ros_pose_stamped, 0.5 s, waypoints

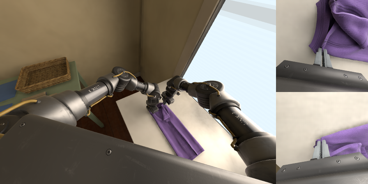R 579 -117 29, -5 5 -100, -75 -66 0, 4. L 478 -12 28, 5 -5 -100, -75 -66 0, 5. Base. Head 14 54. Camera 121 18 785, 56 14 -81, 25 -97 0
right_pose: {position: {x: 0.5793, y: -0.1169, z: 0.0294}, orientation: {x: -0.911, y: 0.412, z: 0.031, w: 0.013}}
right_gripper: {position: 0.0040}
left_pose: {position: {x: 0.4783, y: -0.0120, z: 0.0282}, orientation: {x: 0.910, y: -0.413, z: 0.032, w: 0.015}}
left_gripper: {position: 0.0046}
base: {forward: 0.0000, left: 0.0000, turn_left: 0.000}
head: {pan: 0.249, tilt: 0.950}

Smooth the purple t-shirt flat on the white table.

right_pose: {position: {x: 0.5797, y: -0.1164, z: 0.0197}, orientation: {x: -0.911, y: 0.412, z: 0.031, w: 0.013}}
right_gripper: {position: 0.0050}
left_pose: {position: {x: 0.4784, y: -0.0115, z: 0.0206}, orientation: {x: 0.910, y: -0.413, z: 0.032, w: 0.015}}
left_gripper: {position: 0.0047}
